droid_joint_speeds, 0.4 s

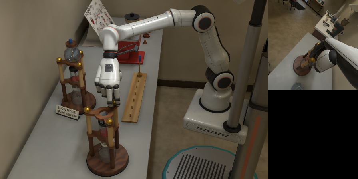R joints -34 16 85 12 86 -109, 448 423 324, -2 -1 -100, -32 95 0, 17, tips 16 48 176, 35 84 177, 8 90 176, -15 61 80, -31 59 72. Torso joints 471. Base. Camera -103 1466 1244, 32 -74 -59, -92 -40 -1

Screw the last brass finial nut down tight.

[0.00, 0.00, 0.00, 0.00, 0.00, 0.00, 0.72, 0.005, -0.030, 0.001, 0.001, 0.028, 0.001, 0.001, 0.029, 0.003, 0.000, -0.004, 0.012, -0.001, -0.005, 0.010, 0.000, 0.000, 0.000, 0.000]
